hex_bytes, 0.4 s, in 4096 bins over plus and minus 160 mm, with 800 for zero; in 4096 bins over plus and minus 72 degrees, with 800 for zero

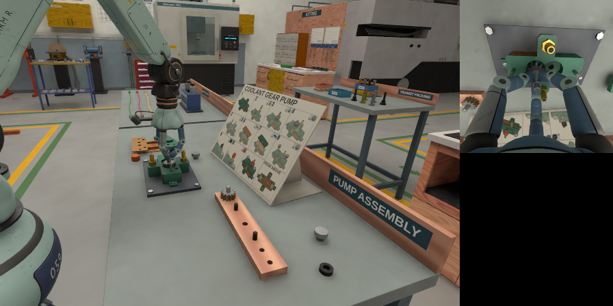R -183 325 769, -3 100 1, 14 -1 99, 7, tips 0 -12 146, 11 6 147, -9 5 146. Base. Camera 409, 1 38 92, 100 -2 0

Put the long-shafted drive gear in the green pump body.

7FE7FE876800800800FFF800800800800800800800800800800800800
